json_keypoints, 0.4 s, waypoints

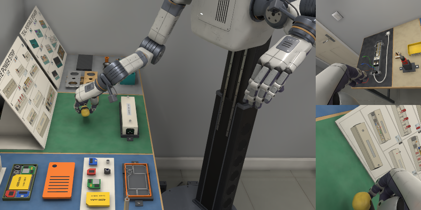R 493 -253 67, -15 -31 -94, 90 -44 0, 16, tips 16 25 124, 16 68 125, 6 44 67, -10 41 59, -22 40 54. L 429 455 466, 0 0 -100, -100 0 0, 96, tips 15 12 123, 21 -106 124, 4 -106 125, -13 -107 122, -28 -104 102. Base. Camera 1131 881 846, -58 -65 -49, -78 62 10
{"right": {"points": [510.5, -216.1, 179.5, 476.5, -245.6, 66.8, 508.9, -261.3, 66.9], "thumb": [15.6, 25.0, 124.5], "index": [15.5, 68.5, 125.4], "middle": [6.3, 43.6, 66.9], "ring": [-10.3, 41.3, 58.9], "little": [-21.6, 40.4, 53.7]}, "left": {"points": [428.6, 455.3, 585.9, 370.6, 455.3, 465.9, 486.6, 455.2, 465.9], "thumb": [15.0, 12.0, 123.1], "index": [21.1, -105.6, 124.2], "middle": [4.0, -106.2, 125.3], "ring": [-12.6, -106.9, 121.5], "little": [-28.2, -104.4, 102.2]}, "base": [0.0, 0.0, 0.000]}

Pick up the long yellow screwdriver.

{"right": {"points": [480.4, -277.7, 256.7, 458.9, -297.0, 139.8, 478.1, -306.5, 139.8], "thumb": [15.1, 30.6, 123.5], "index": [15.3, 63.7, 124.5], "middle": [6.3, 43.6, 66.8], "ring": [-10.6, 41.5, 58.6], "little": [-21.1, 40.4, 53.7]}, "left": {"points": [428.4, 455.0, 586.1, 370.4, 455.0, 466.1, 486.4, 454.9, 466.1]}, "base": [0.0, 0.1, 0.000]}
